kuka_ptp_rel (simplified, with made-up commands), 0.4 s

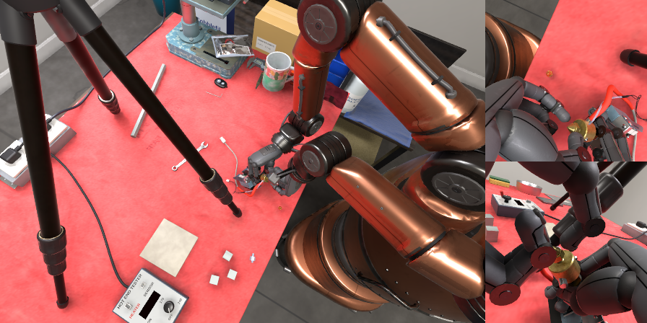R joints 106 47 0 126 -81 -69 26, 121 -476 814, 58 19 -79, 61 -74 28, 0, tips 13 45 100, 18 34 102, 4 30 98, -8 37 47. L joints -51 104 62 65 90 -67 15, 108 -452 861, -12 -73 -67, -22 -64 74, 7, tips 15 -25 91, 15 -53 92, 5 -36 62, -8 -34 55. Torso joints 141. Camera 358 -435 1466, -38 -15 -91, -49 87 6

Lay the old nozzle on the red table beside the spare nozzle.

R: PTP_REL {A1 -0.03, A2 0.19, A3 0.02, A4 -0.13, A5 0.06, A6 0.02, A7 -0.07}
R: SET_thumb({thumb_x -1.1, thumb_y -1.2, thumb_z 0.4})
L: PTP_REL {A1 -3.79, A2 -6.38, A3 -13.75, A4 14.78, A5 -23.84, A6 3.97, A7 -5.49}
L: GRIP(7.6)
SET_torso({t1 1.0})
